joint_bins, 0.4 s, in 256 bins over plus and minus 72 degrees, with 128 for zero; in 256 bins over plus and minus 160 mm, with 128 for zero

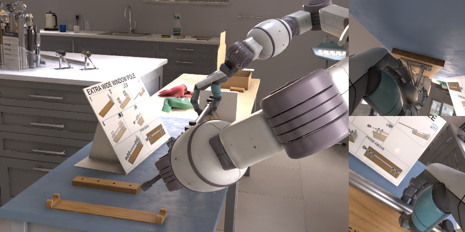R joints 136 57 -124 122 51 -49 70, 683 -208 112, 0 0 -100, 98 21 0, 22, tips 21 37 152, 34 79 154, 9 79 154. L joints 92 79 -100 112 -1 43 -75, 589 235 102, 59 -76 26, 49 60 63, 55, tips 22 -20 153, 33 -95 155, 9 -96 155. Torso joints 435. Base. Camera 93 1379 533, 40 -88 -26, -91 -42 3

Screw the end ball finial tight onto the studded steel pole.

128 128 128 128 128 128 128 15 128 128 128 128 128 128 128 128 128 140 125 120 123 130 142 197 116 128 128 128 128 128 128 128 128 128 128 128 128 128
